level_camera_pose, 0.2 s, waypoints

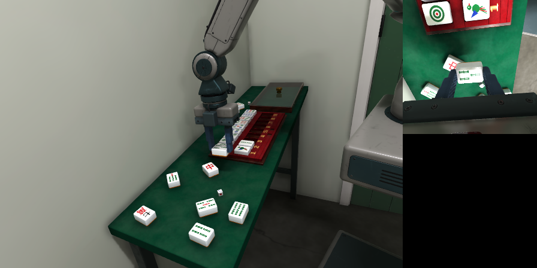R 7 332 580, 1 100 -8, 87 -5 -48, 45. Camera 421, -6 44 90, 99 14 0
R502583395501600492587495452045

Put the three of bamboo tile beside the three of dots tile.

R511584408502599489588493452036
